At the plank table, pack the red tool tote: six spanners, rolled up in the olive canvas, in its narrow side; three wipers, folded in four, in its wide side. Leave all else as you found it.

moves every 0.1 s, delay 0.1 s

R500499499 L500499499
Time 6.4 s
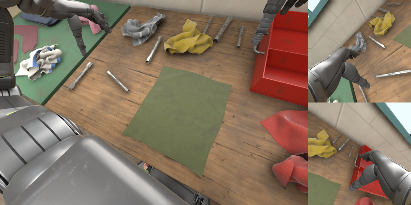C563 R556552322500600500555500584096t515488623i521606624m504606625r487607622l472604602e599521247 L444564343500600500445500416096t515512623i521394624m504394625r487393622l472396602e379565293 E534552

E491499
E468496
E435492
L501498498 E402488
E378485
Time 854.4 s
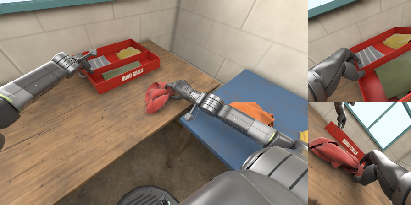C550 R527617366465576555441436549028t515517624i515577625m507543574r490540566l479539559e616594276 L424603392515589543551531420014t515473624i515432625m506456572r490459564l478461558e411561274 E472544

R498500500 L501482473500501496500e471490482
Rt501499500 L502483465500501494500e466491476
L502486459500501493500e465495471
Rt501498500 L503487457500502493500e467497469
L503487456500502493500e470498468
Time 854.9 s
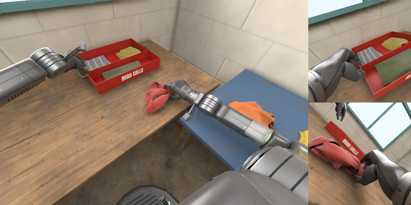C550 R526617366465575556441436549027t514518624i515577625m507543574r490540566l479539559e615596276 L425593377523587543552527419016t515475624i515431625m506456574r490459566l478461559e395557263 E472544

Rt501497500 L503487456500502493500e472498467
L503487455500502492500e475498467
L503488456500502492500t500501500e477499466
L503489460500502493500e481498469
Rt501497501 L502491466500502494500
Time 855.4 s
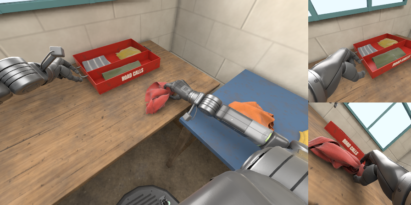C550 R526617367465575556441436549027t515518624i515577625m507543574r490540566l479539559e616596276 L427587355535583543553521418016t515475624i515431625m506456574r490459566l478461559e381556246 E472544

Rt501496501 L502493475
L501495484500501497500
L501498492
Rt502496500 L500499497
Rt502495500 L500499499
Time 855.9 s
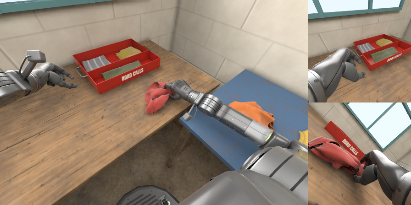C550 R526617367465575556441436549027t515518624i515577625m507543574r490540566l479539559e616595276 L428584344541581543553518417017t515476624i515431625m506456574r490459566l478461559e376556237 E472544

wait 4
L500500500
Rt501495501
hold
L499499499
hold
Rt502494500
R500501499
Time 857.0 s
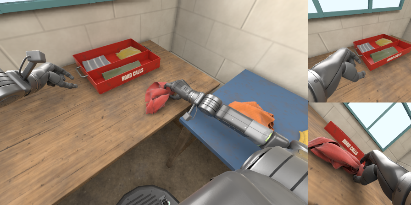C550 R526617367465575556441436549028t515518625i515577625m507543574r490540566l479539559e616595276 L428584344541581543552517417017t515476624i515431625m506456574r490459566l478461559e376556237 E472544

R502500498
R504500497t501494500
R506499497
R507500497
R507500497
R505501498
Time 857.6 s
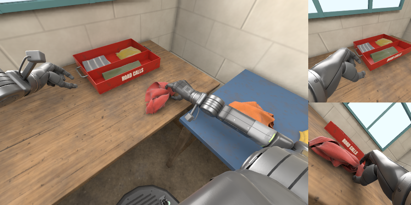C550 R528617366465575556441436549029t516517624i515577625m507543574r490540566l479539559e617594275 L428584344541581543552517417017t515476624i515431625m506456574r490459566l478461559e376556237 E472544

R504502498t499495501
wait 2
R501501500t498492500
Rt498492500
hold
Rt497492500
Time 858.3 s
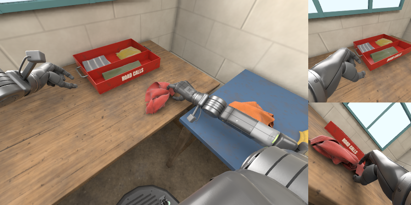C550 R530617365465575556441436549027t516518624i515577625m507543574r490540566l479539559e618593274 L428584344541581543552517417017t515476624i515431625m506456574r490459566l478461559e376556237 E472544

R501502501t497491500
R502503502
R502503504
R501503505
R499503506t497491501
R498503506t497491501
R498503506
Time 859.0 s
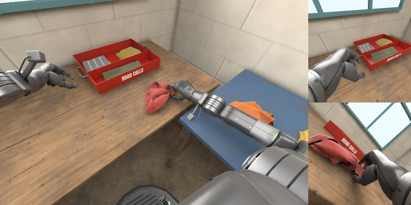C550 R530617367465575556441436549028t515517624i515577625m507543574r490540566l479539559e618592276 L428584344541581543552518417017t515476624i515431625m506456574r490459566l478461559e376556237 E472544

R498503506t499496500i500499500
R498502505t500497500
R499500504t501500500
R499497502t501504500i500495500
R499495501501500501500t502511498i501489498m500500497r500500498l500500498
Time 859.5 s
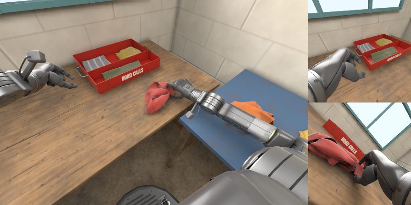C550 R529617369465576555441436549028t514517624i515576625m507543574r490540566l479539559e617592278 L428584344541581543552517417017t515476624i515431625m506456574r490459566l478461559e376556237 E472544

R499492500t502520496i502481496r500500497l501500497
R499492500t502518496i502484496m500500497
R500493500t499494502i499508502m500500502r500500502l500500502
R500494500r500500502l500500502
Rr500500502
